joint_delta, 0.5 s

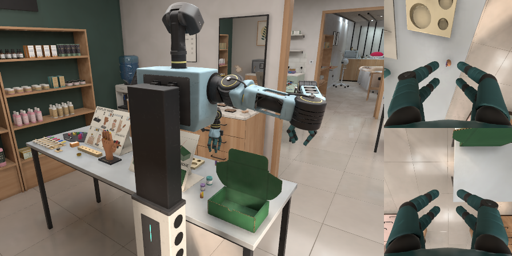R joints 127 104 -125 122 -97 95 110, 340 -430 1115, 0 0 -100, 0 100 0, 31, tips 19 -24 131, 19 24 131, -19 24 131, -19 -24 131. L joints 57 22 -83 75 -119 79 67, 482 89 908, -1 2 -100, 98 21 -1, 32, tips 19 24 131, 19 -24 131, -19 -25 131, -19 24 131. Torso joints 863. Base. Camera -795 -691 1515, 77 57 -30, 59 -81 -1

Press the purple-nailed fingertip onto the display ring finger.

R500499500500500500500501t500500500i500500499m500500499r500500499 L455465483404478416466500t500500500i500499500m500500500r500501500 B500500500
